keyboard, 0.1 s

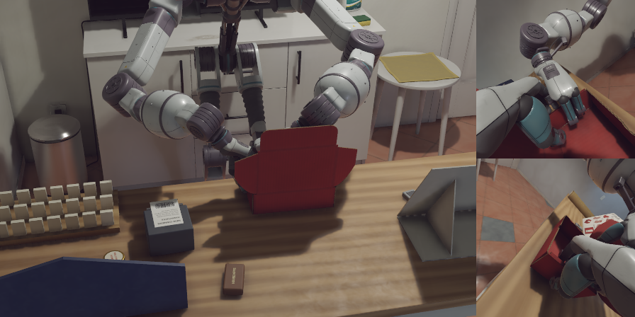R 26 1090 1542, 4 98 -21, 99 -1 14, 3, tips 22 48 151, 30 71 153, 6 72 152. L 71 1026 1506, -15 99 -8, 98 16 9, 52, tips 21 -22 153, 30 -94 155, 5 -94 154. Base. Camera 1902, 0 54 84, 100 0 0

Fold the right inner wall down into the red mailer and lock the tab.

R> x3 L> f5
